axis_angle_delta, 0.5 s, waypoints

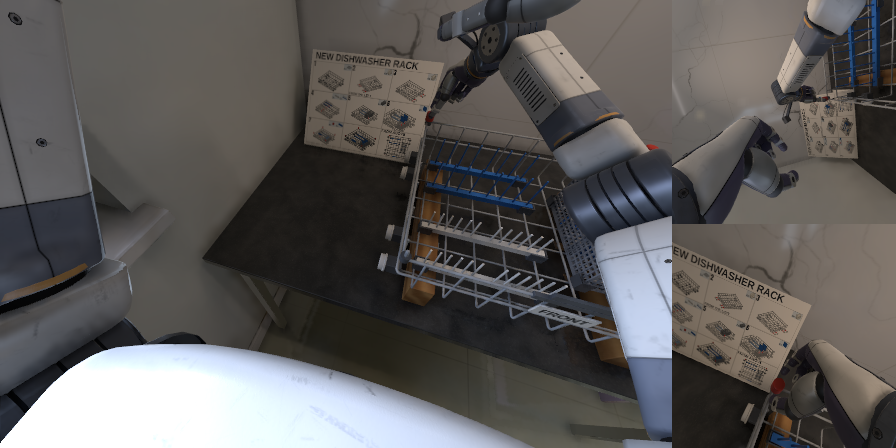R 786 -53 221, 2 30 -95, 100 -4 1, 20, tips 16 22 125, 15 71 125, 6 43 74, -10 40 66, -21 39 59. L 458 -20 453, 49 70 -51, -84 54 -6, 20, tips 15 -22 124, 15 -71 126, 7 -44 74, -10 -40 66, -21 -39 60. Base. Camera 122 21 513, 59 17 -79, 28 -96 0

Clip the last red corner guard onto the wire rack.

right position: -1.8 0.0 0.0; rotation: -0.28 0.82 0.50 0.1; gripper: 2.0; thumb: 0.0 0.0 0.0; index: 0.0 0.0 0.0; middle: 0.0 0.0 0.0; ring: 0.0 0.0 -0.1; little: 0.0 0.0 -0.1
left position: 0.0 0.0 0.0; gripper: 1.9; thumb: 0.0 0.0 0.0; index: 0.0 0.0 0.0; middle: 0.0 0.1 0.0; ring: 0.0 0.0 0.0; little: 0.1 0.0 -0.1
base: 0.0 0.0 0.0
